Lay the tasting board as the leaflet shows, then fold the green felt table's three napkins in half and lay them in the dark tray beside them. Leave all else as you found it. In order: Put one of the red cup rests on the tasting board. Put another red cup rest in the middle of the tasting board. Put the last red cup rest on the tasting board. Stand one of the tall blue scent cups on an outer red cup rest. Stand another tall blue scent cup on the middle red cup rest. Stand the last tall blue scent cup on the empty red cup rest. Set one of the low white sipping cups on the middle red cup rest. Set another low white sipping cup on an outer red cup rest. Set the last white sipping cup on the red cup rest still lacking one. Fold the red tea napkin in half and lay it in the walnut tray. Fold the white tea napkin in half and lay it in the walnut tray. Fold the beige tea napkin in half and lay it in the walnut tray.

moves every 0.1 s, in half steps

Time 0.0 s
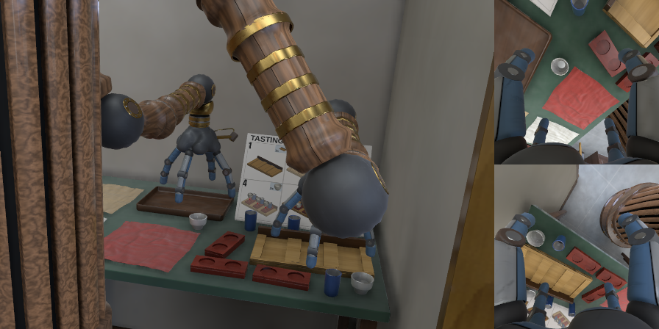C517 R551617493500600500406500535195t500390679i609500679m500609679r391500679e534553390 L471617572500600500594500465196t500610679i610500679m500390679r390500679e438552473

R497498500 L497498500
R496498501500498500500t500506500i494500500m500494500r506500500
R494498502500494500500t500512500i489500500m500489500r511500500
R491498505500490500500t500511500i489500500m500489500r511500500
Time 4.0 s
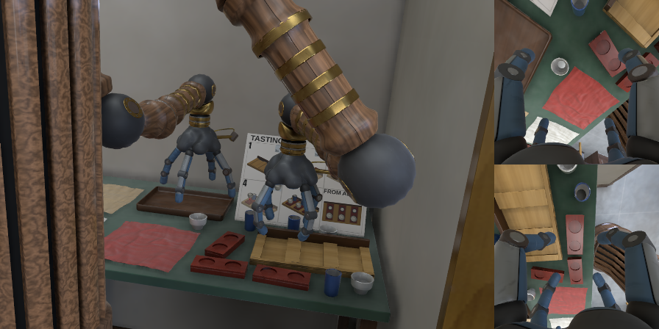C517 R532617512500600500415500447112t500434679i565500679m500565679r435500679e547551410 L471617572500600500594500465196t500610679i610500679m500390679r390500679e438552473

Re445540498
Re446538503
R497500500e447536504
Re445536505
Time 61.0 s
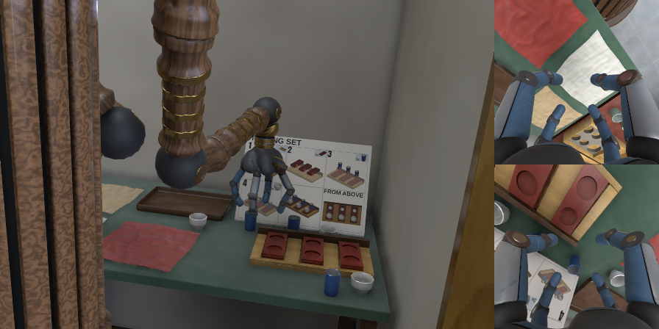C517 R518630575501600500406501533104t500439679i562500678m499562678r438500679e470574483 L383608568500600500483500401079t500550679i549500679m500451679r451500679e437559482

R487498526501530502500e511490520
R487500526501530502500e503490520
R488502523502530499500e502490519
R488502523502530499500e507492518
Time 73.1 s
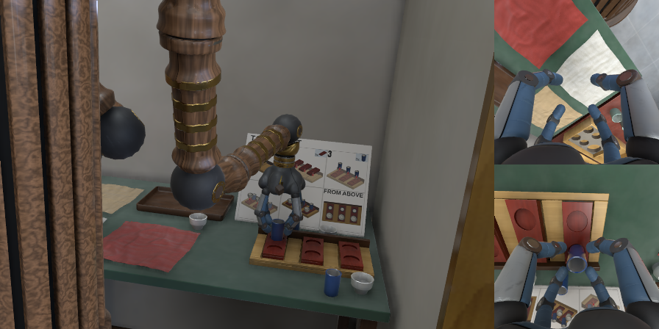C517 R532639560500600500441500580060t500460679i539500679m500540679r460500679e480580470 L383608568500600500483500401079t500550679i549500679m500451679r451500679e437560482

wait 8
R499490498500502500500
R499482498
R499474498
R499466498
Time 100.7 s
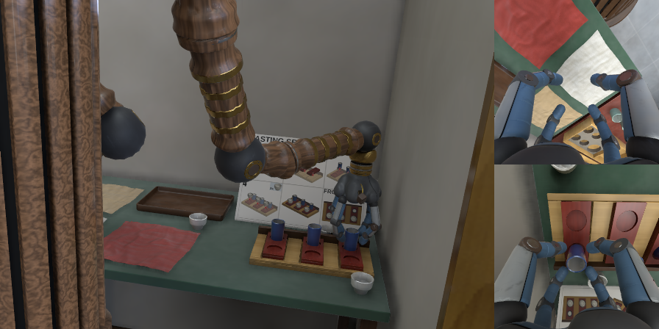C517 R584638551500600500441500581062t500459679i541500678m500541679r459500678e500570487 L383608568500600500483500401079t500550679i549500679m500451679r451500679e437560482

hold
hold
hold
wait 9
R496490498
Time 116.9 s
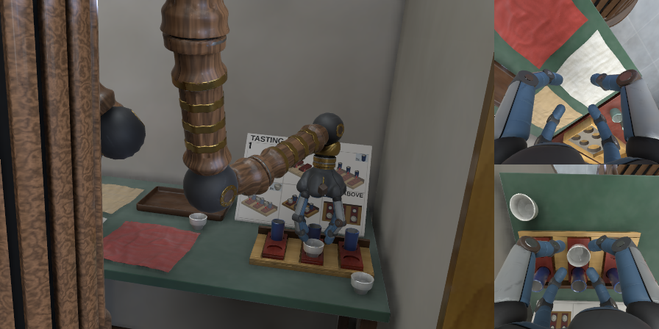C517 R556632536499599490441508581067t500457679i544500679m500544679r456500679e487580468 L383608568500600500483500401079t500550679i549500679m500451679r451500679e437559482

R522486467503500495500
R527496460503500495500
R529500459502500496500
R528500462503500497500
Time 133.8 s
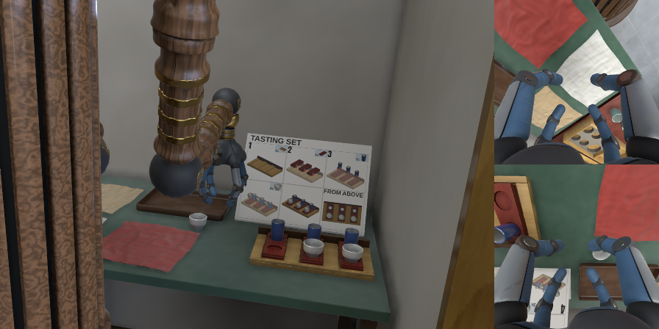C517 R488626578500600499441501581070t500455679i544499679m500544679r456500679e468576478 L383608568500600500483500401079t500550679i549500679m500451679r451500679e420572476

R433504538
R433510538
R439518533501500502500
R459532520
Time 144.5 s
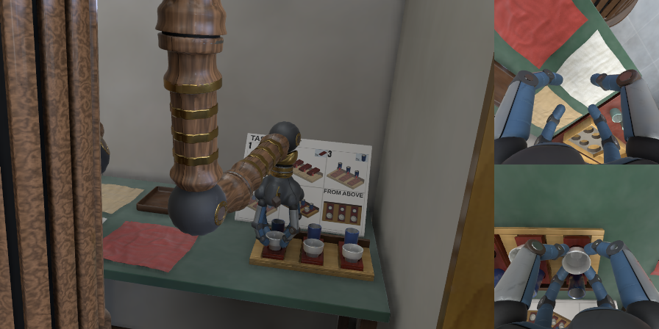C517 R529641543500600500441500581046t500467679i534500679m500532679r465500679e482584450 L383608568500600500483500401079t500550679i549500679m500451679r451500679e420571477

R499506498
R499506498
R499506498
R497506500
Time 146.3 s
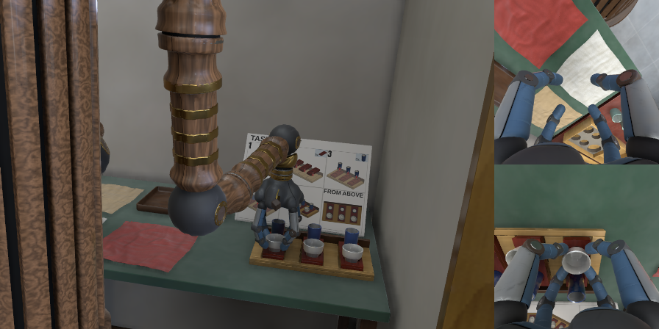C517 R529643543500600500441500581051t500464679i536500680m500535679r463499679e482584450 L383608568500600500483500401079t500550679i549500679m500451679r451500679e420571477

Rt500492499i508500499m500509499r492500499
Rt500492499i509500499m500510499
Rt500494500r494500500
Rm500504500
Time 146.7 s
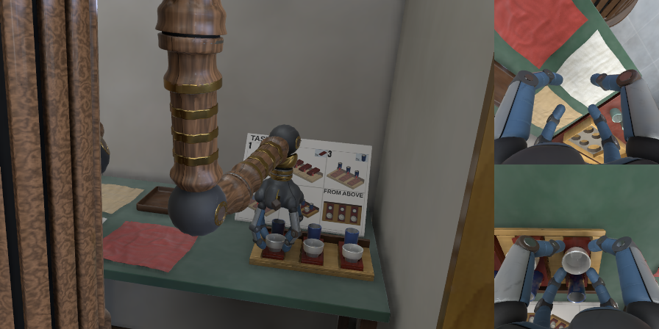C517 R529643543500600500441500581069t500455679i545500679m500545678r456499679e482584450 L383608568500600500483500401079t500550679i549500679m500451679r451500679e420571477

Ri501500500
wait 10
Re492498509
hold
hold
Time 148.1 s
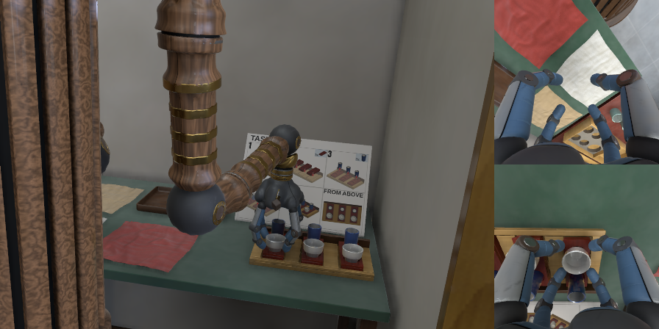C517 R529643543500600500441500581070t500455679i545500679m500545678r455499679e481584450 L383608568500600500483500401079t500550679i549500679m500451679r451500679e420571477

Re490500510
hold
Re486498511
hold
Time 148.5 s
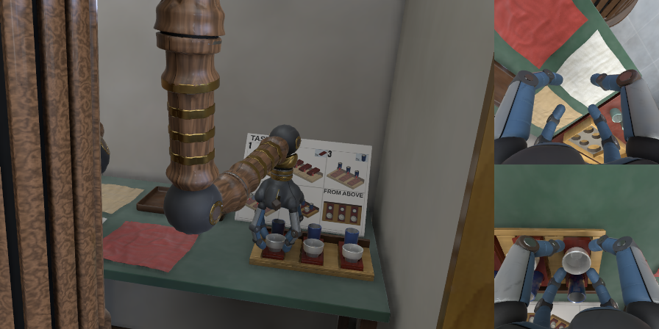C517 R530643542500600500441500581070t500455679i545500679m500545678r455499679e480584451 L383608568500600500483500401079t500550679i549500679m500451679r451500679e420571477

Re486498511
hold
Re483498514
hold
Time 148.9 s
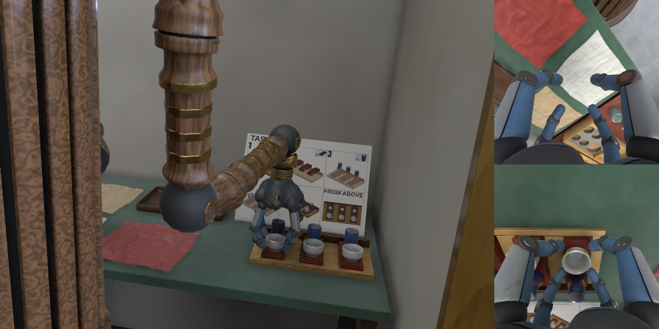C517 R530643543500600501441500581070t500455679i545500679m500545678r455499679e477584453 L383608568500600500483500401079t500550679i549500679m500451679r451500679e420571477

Re478496518
Re473496521
Re473496521
Re473494521
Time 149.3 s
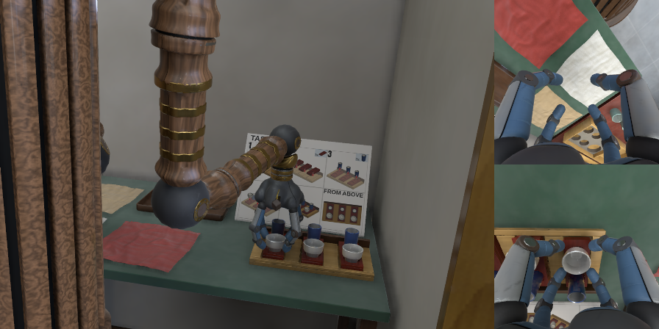C517 R529643543500600501441499581070t500455679i545500679m500545678r455499679e473584455 L383608568500600500483500401079t500550679i549500679m500451679r451500679e420571477

Re469492525
Re467492526
Re464490529
Re464488532
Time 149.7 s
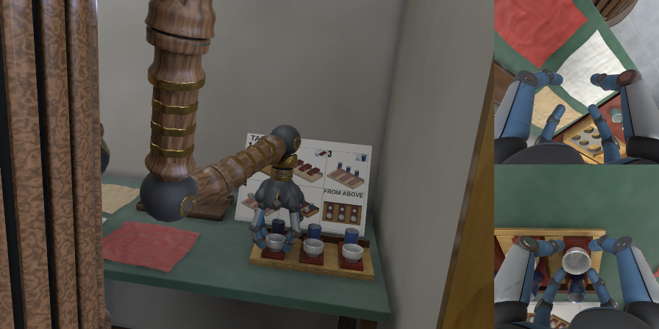C517 R529643543500600501441499581070t500455679i545500679m500545678r455499679e466582460 L383608568500600500483500401079t500550679i549500679m500451679r451500679e420571477

Re464486532
R499492498
R496482498
R497472497
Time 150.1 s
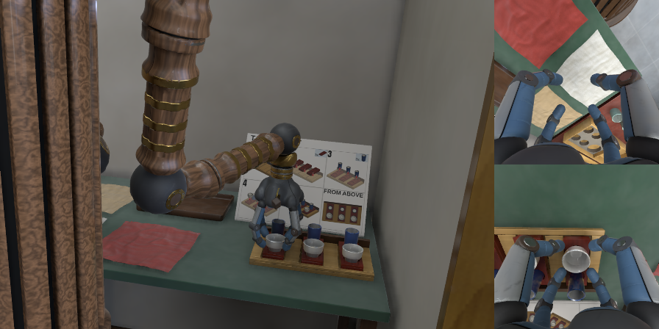C517 R529641543500600500441500581070t500455679i545500679m500545678r455499679e462580463 L383608568501600500483500401079t500550679i549500679m500451679r451500679e420571476

R499462498e493494516
R496454498e489494522
R489448499
R473452498
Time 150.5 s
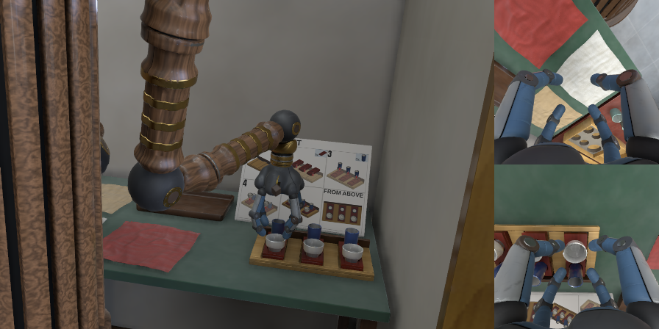C517 R528632543500600501441500581070t500455679i545500679m500545678r455499679e460580465 L383608568500600500483500401079t500550679i549500679m500451679r451500679e420572477

R459462500
R450474499
R445482498e477498490
R443486499498500501500
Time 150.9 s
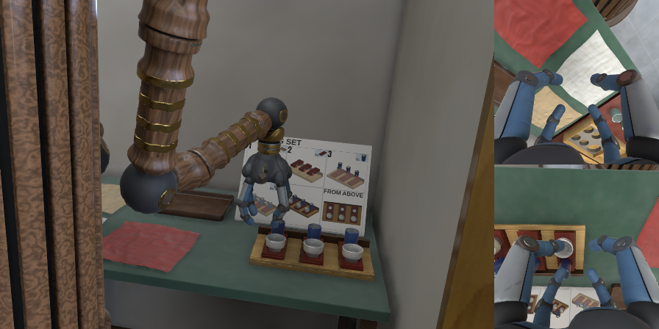C517 R518625543501600501441500581070t500455679i545500679m500545678r455499679e456580462 L383608568500600500483500401079t500550679i549500679m500451679r451500679e420572477

R443486499
R445488498
R443486499
R443486499
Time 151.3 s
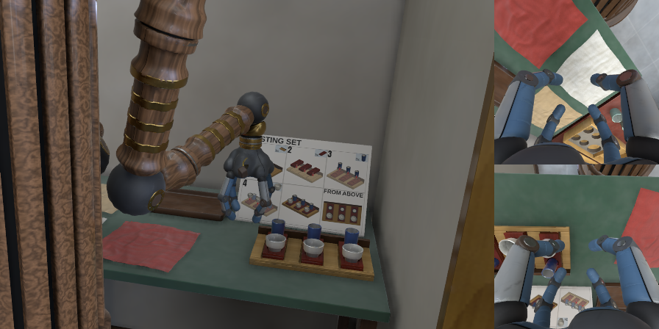C517 R506622543500600500441500581070t500455679i545500679m500545678r455499679e451580458 L383608568501600500483500401079t500550679i549500679m500451679r451500679e420572477

R443486499
R443486499
R445488498e487498487
R450488499e503502485
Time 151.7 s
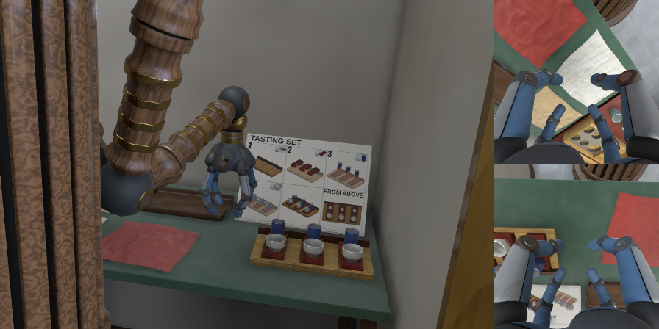C517 R494620543500600500441500581070t500455679i545500679m500545678r455499679e447579455 L383608568501600500483500401079t500550679i549500679m500451679r451500679e420571477

R459490500e504502489
R470492498
R478494498
R488496497
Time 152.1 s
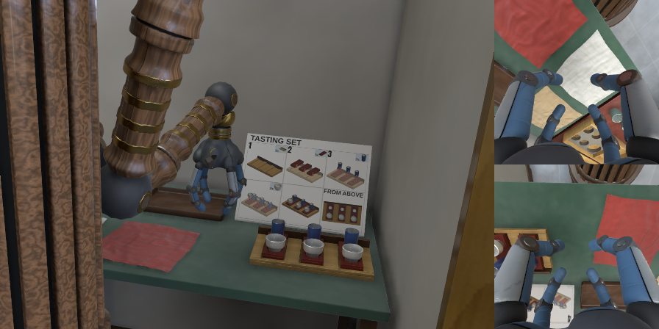C517 R487618543500600500441500581070t500455679i545500679m500545678r455499679e447579452 L383608568501600500483500402079t500550679i549500679m500451679r451500679e420571477

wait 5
R500500497
hold
hold
hold
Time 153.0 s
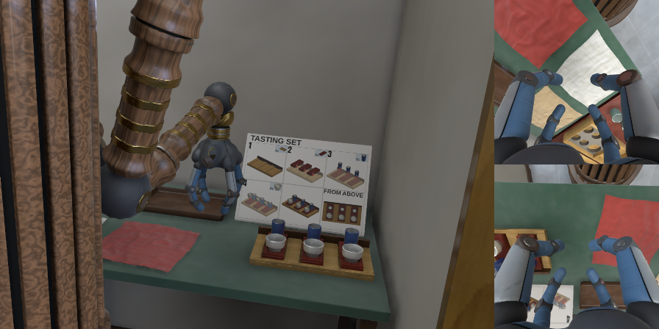C517 R486618543500600500441500581070t500455679i545500679m500545678r455499679e446579452 L383608568501600500483500401079t500550679i549500679m500451679r451500679e420571477

hold
L503496500
L507494505501498502500
L510490510503498503500e494504505
L513488513504498502500e490506503
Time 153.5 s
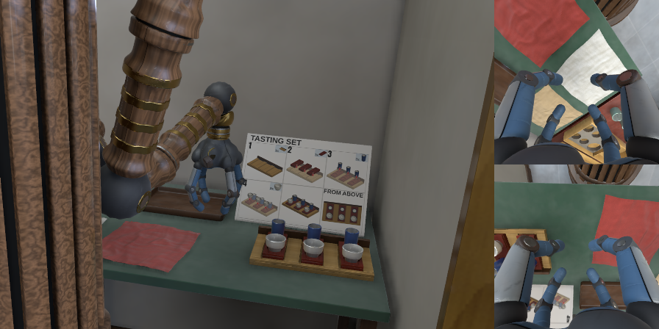C517 R486618543500600500441500581070t500455679i545500679m500545678r455499679e447579452 L384607569499600501484501401079t500550679i549500679m500451679r451500679e420572477

L515486516505498503500e491506505
L521482517505496503500e492504506
L525480518505496503500e491504508
L527478522507496505500e488504507
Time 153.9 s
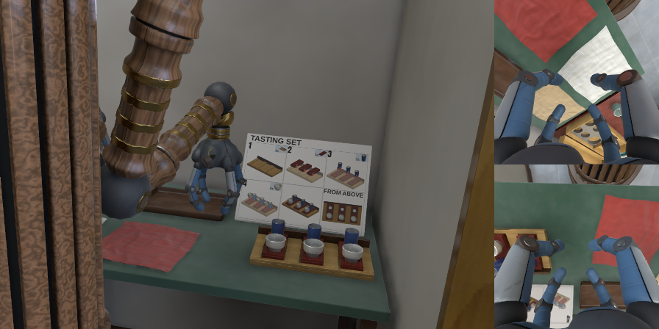C517 R486618543500600500441500581070t500455679i545500679m500545678r455499679e446579452 L389603573497600504486504401079t500550679i549500679m500451679r451500679e418573478

L532478523508494507500e488506507
L536476522509494505500e488508507
L540474522509494505500e485508507
L545472521512494506500e485508507
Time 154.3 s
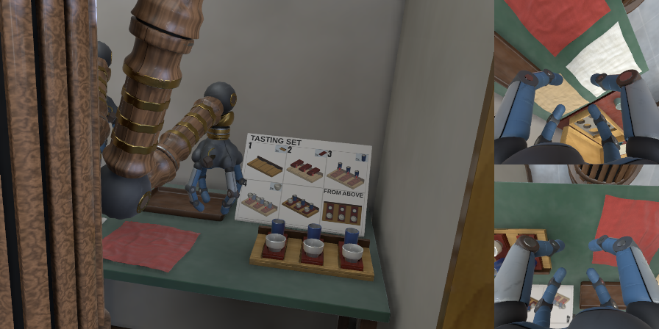C517 R487618543500600500441500581070t500455679i545500679m500545678r455499679e446579452 L396598579491599510490509401079t500550679i549500679m500451679r451500679e415574480

L548472518512494506500e484508505
L551472513512494506500e482508507
L554472510513492507500e479508506
L556472509515492506500e477510506
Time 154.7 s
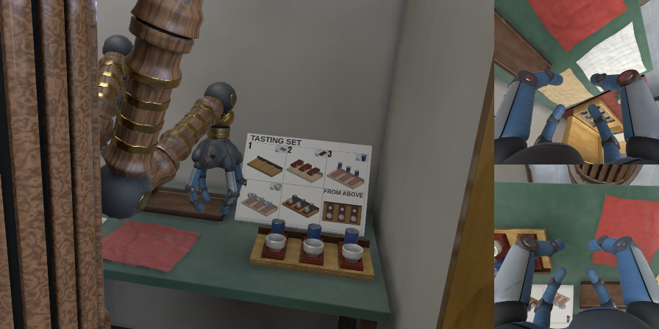C517 R486618543500600500441500581070t500455679i545500679m500545678r455499679e446579452 L407592583485597518495517402079t500550679i549500679m500451679r451500679e411576481

L553472506518490503500e475510507
L545472502520484502500e469512507
L538472500523480500500e463514509
L530472499525478496500e458516511
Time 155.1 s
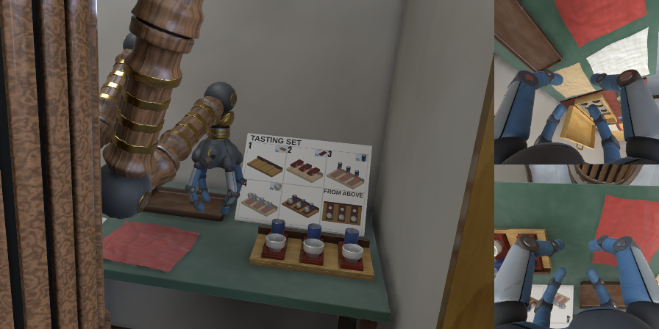C517 R487618543500600500441500581070t500455679i545500679m500545678r455499679e446579452 L418586585479593530506532405079t500550679i549500679m500451679r451500679e404578482

L525478496525478493500e453516512
L521486494521478491500e448516511
L517502492515484490500e442514513
L509522492511492491500e438514512
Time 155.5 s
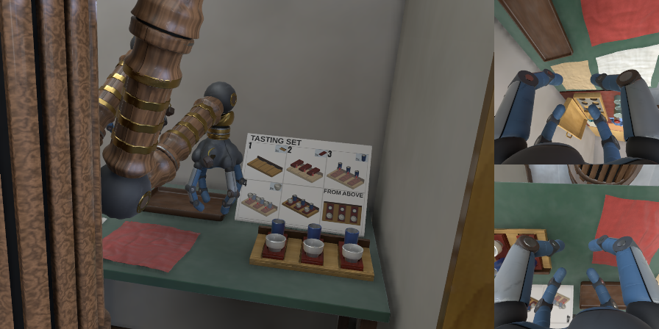C517 R487618543500600500441500581070t500455679i545500679m500545678r455499679e446579452 L423583584479589541522545414079t500550679i549500679m500451679r451500679e393582484

L504538492504500492500e437514507
L498548488496506495500e441510506
L493556488490510498500e446506503
L489562486486514498500
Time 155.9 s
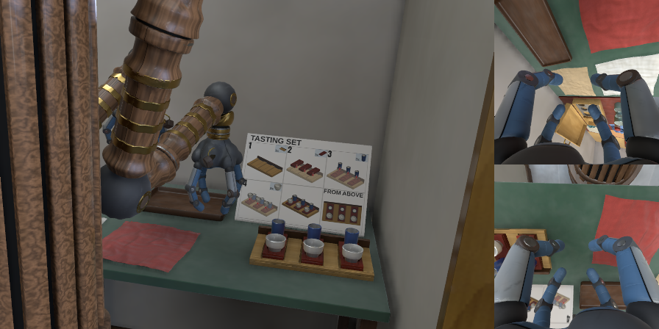C517 R486618543500600500441500581070t500455679i545500679m500545678r455499679e446579452 L423594582482590540522543413079t500550679i549500679m500451679r451500679e379584485

L486564483483518498500
L484564480482522499500
L481564477480522501500
L482562474479520499500
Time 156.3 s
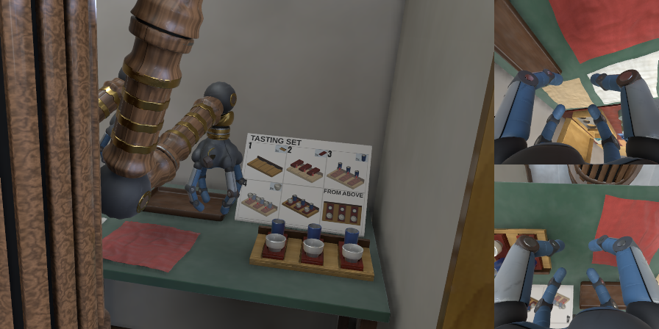C517 R486618543500600500441500581070t500455679i545500679m500545678r455499679e447579452 L420608578487595530508531405079t500550679i549500679m500451679r451500679e369585483

L485560471480518498500e473502486
L485556468482518497500e475502482
L483558463481518495500e474502480
L486552463481516495500e476500483
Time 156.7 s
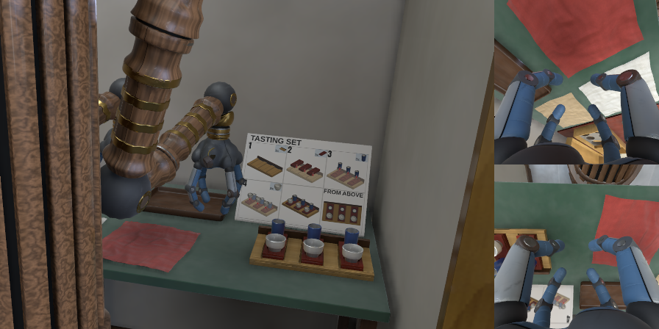C517 R486618543500600500441500581070t500455679i545500679m500545678r455499679e447579452 L416621571492598518496517402079t500550679i549500679m500451679r451500679e363586480

L488542466483512495500e483500485
L489538468486510496500
L491534469488510494500
L493528472489508496500
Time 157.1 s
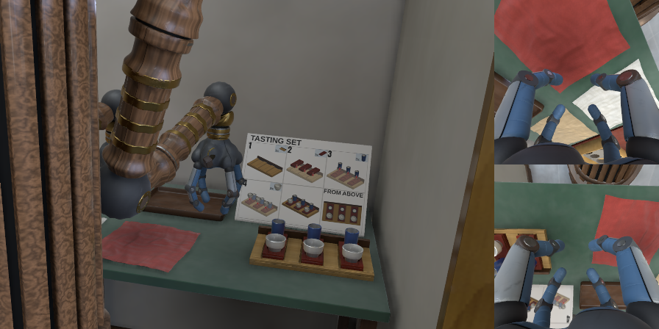C517 R486618543500600500441500581070t500455679i545500679m500545678r455499679e446579452 L414630564497600507487507401079t500550679i549500679m500451679r451500679e358585476

L494522477490506498500
L495518478492506496500e500500490
L496514483495504497500
L497510487496502498500
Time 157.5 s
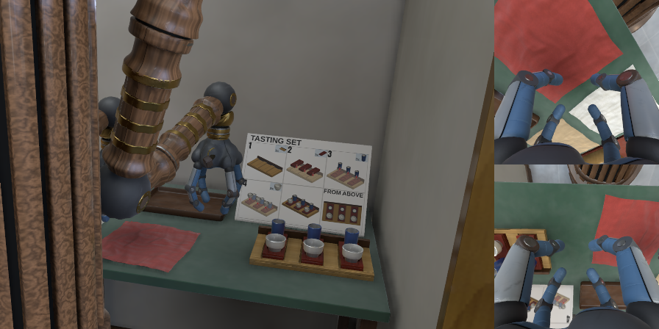C517 R486618543500600500441500581070t500455679i545500679m500545678r455499679e446580452 L413635559500600501483501401079t500550679i549500679m500451679r451500679e357585474

L500504490
hold
hold
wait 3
L503498497
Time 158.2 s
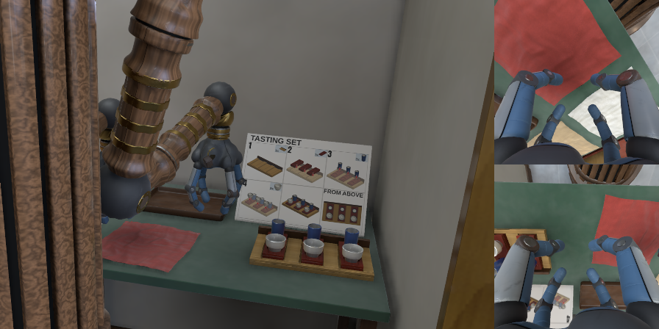C517 R486618543500600500441500581070t500455679i545500679m500545678r455499679e446580452 L413635558500600500483500401079t500550679i549500679m500451679r451500679e356585474

hold
hold
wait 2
R502498499
R503498500502504499500
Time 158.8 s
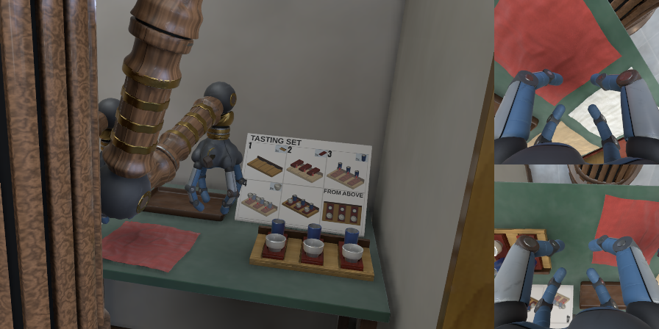C517 R486618543500600500441500581070t500455679i545500679m500545678r455499679e447580453 L414635558500600500483500401079t500550679i549500679m500451679r451500679e357585474

R504498505502506499500e508500504
R505496506502508499500e517504505
R509494508500512497500e521504507
R509494511503514497500e521504507
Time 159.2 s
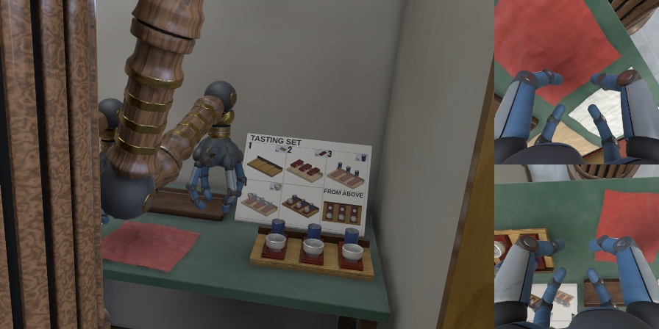C517 R488617545502600500447501585070t500455679i545500679m500545678r455499679e449580453 L414635558500600500483500401079t500550679i549500679m500451679r451500679e357585474

R508494514503514497500e522504505
R508494514503516497500e525506506
R508494514505518496500e525506506
R507494515506516498500e525506506
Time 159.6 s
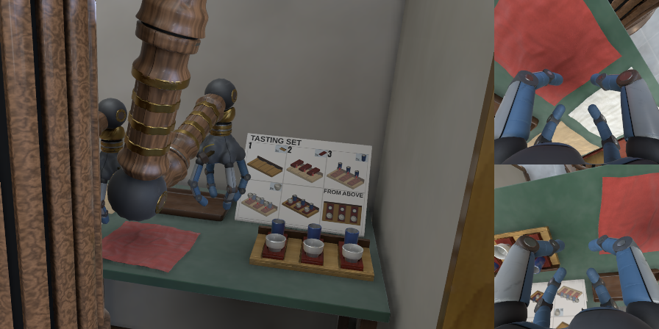C517 R490616549504600502458500591070t500455679i545500679m500545678r455499679e454581454 L414635558500600500483500401079t500550679i549500679m500451679r451500679e356585474

R503494516506514498500e525504506
R500494516504514499500e525502506
R497496518504514499500e523502507
R494496518504512499500e522502505
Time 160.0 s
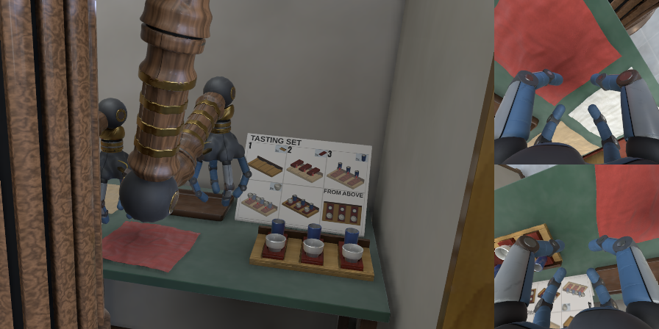C517 R489615553506600505468497595070t500455679i545500679m500545678r455499679e460582456 L414635558500600500483500401079t500550679i549500679m500451679r451500679e356585474

R491496517506510501500e521504504
R490496516506510501500e521504504
R488500514506512501500e520502502
R487502513506512501500e520502502
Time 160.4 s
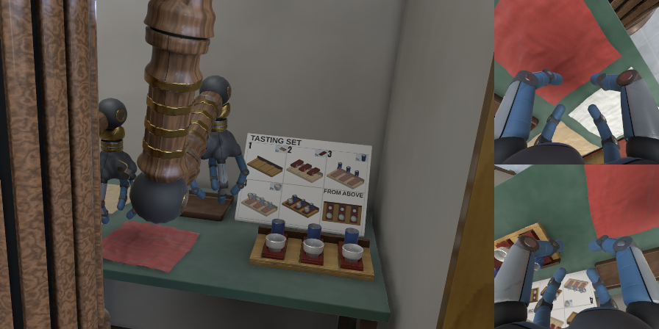C517 R487615557507599507476494597070t500455679i545500679m500545678r455499679e464582457 L414635558500600500483500401079t500550679i549500679m500451679r451500679e356585474

R488504510504512502500e521502501
R485506507504510502500e520502499
R483508504503510500500e520502497
R482512499501512502500e520502497
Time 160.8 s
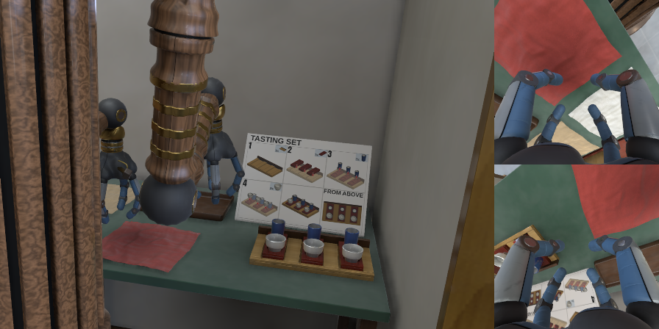C517 R484617560507599509484492598070t500455679i545500679m500545678r455499679e469583456 L414635558500600500483500401079t500550679i549500679m500451679r451500679e356585474

R482514497501512502500e517502496
R481516495500512503500e515502493
R478518492501512504500e515502493
R477520490500510503500e514504492
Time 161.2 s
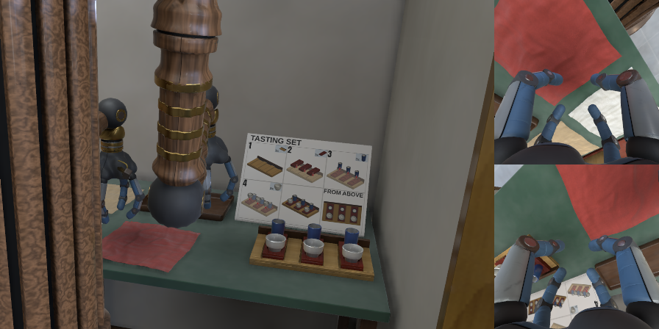C517 R479620559507599508494492600070t500455679i545500679m500545678r455499679e472584454 L414635558500600500483500401079t500550679i549500679m500451679r451500679e356585474

R477522488498510504500e511504491
R478522485498510504500e511502491
R476522483498510504500e511502488
R475520482498510504500e508502488
